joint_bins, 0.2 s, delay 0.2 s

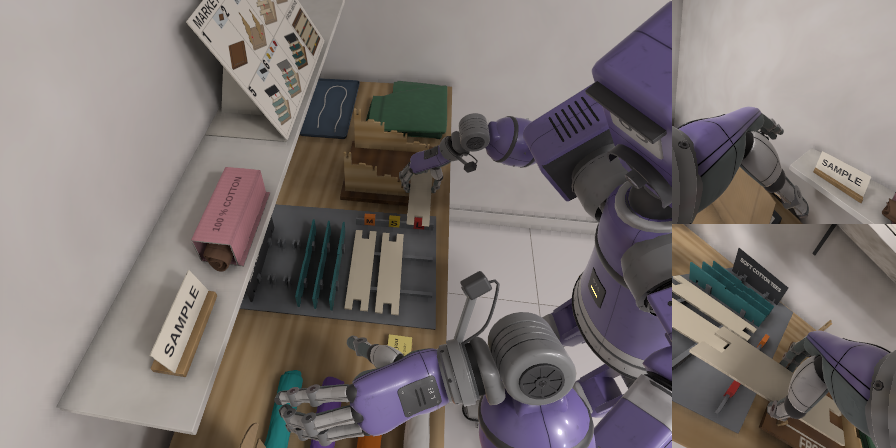R joints -22 31 44 132 44 -70 7, 276 -438 120, 1 -3 -100, 97 -24 2, 53, tips 15 13 124, 23 81 125, 7 81 125, -10 42 56. L joints 74 34 -13 126 24 -96 82, 551 206 518, 70 -46 -55, -68 -66 -31, 96, tips 15 12 123, 21 -106 124, 4 -106 125, -13 -107 122. Torso joints 486. Base. Camera 525 405 1026, -1 -63 -77, -100 7 -5

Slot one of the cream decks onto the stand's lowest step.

125 135 138 96 150 141 100 101 128 128 128 128 128 128 128 128 128 128 128 128 128 128 128 128 128 128 128 255 128 128 128 128 128 128 128 128 128 128 128 128 128 128 128 128
